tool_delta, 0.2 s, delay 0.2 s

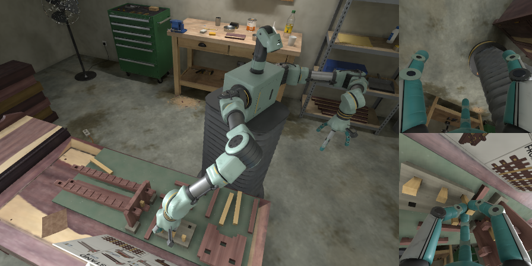R -123 882 407, -28 95 12, -89 -31 34, 4, tips 0 -5 145, 13 6 146, -10 4 146. L 666 740 788, 0 100 0, -72 0 -70, 142, tips 0 82 147, 71 -41 147, -71 -41 147. Base. Camera 969, 2 67 74, 100 -3 0

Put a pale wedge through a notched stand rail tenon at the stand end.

R499552449498500500496t500505497i489495494m512497495 L500500500 B500500500
